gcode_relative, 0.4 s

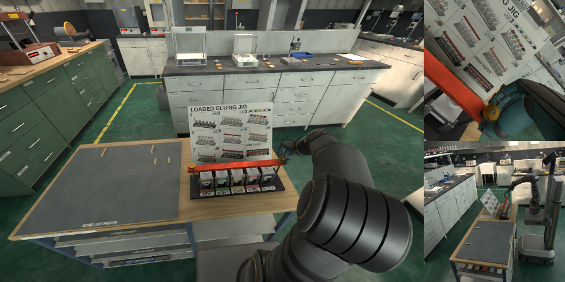R 428 -191 142, -2 0 -100, 100 -6 -2, 29, tips 13 19 105, 18 60 106, 3 60 105. Base. Camera 22 150 633, 74 -8 -67, -10 -99 0

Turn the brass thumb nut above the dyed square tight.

G91 G1 X1.0 Y0.1 Z0.3 A0.1 B-0.5 C45.4 S28.9
